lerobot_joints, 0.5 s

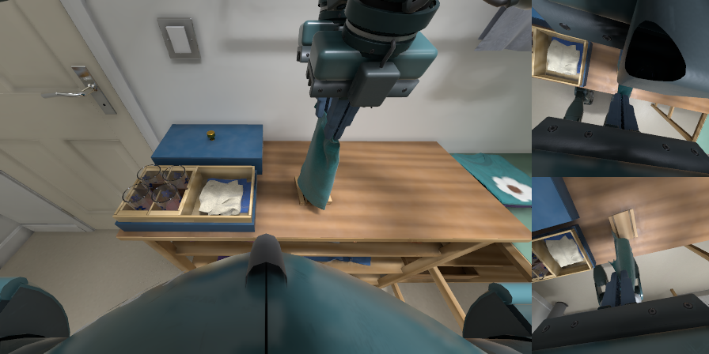R joints 119 27 -95 87 -53 105 63, 415 -105 270, -21 0 -98, 0 -100 0, 4. L joints 129 -2 -91 89 -63 88 -89, 349 -106 271, 21 -1 -98, 0 -100 1, 2. Torso joints 322. Base. Head 0 48. Camera 108 0 428, 67 0 -74, 0 -100 0
{"right_j1.pos": 119.2, "right_j2.pos": 27.4, "right_j3.pos": -95.1, "right_j4.pos": 87.0, "right_j5.pos": -53.2, "right_j6.pos": 105.4, "right_j7.pos": 63.3, "right_grip.pos": 4, "left_j1.pos": 128.6, "left_j2.pos": -2.5, "left_j3.pos": -90.9, "left_j4.pos": 88.7, "left_j5.pos": -63.5, "left_j6.pos": 88.3, "left_j7.pos": -89.4, "left_grip.pos": 1, "t1.pos": 321.5, "forward.pos": 0.0, "left.pos": 0.0, "turn_left.pos": 0.0, "pan.pos": 0.1, "tilt.pos": 48.1}

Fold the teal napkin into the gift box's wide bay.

{"right_j1.pos": 119.2, "right_j2.pos": 27.4, "right_j3.pos": -95.1, "right_j4.pos": 87.0, "right_j5.pos": -53.3, "right_j6.pos": 105.4, "right_j7.pos": 63.3, "right_grip.pos": 0, "left_j1.pos": 128.6, "left_j2.pos": -2.5, "left_j3.pos": -90.9, "left_j4.pos": 88.6, "left_j5.pos": -63.4, "left_j6.pos": 88.4, "left_j7.pos": -89.4, "left_grip.pos": 0, "t1.pos": 321.6, "forward.pos": 0.1, "left.pos": 63.5, "turn_left.pos": 0.0, "pan.pos": 0.1, "tilt.pos": 48.0}
